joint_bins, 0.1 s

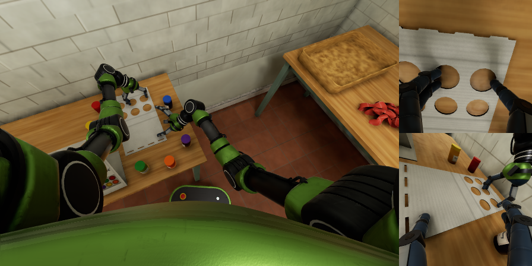R joints -33 18 71 48 -86 -8, 491 241 56, 24 87 -43, 85 3 53, 126, tips 0 -75 146, 12 74 147, -12 74 147. L joints 25 37 49 40 -86 89, 655 406 18, 0 0 -100, 45 -89 0, 89, tips 0 54 146, 12 -51 147, -12 -52 147. Torso joints 619. Base. Camera 94 6 821, 41 2 -91, 6 -100 0

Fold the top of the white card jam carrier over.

128 128 125 128 129 126 254 128 128 128 128 128 128 128 128 128 128 129 123 128 130 126 140 128 126 126 128 131 124 128 130 124 128 128 128 128
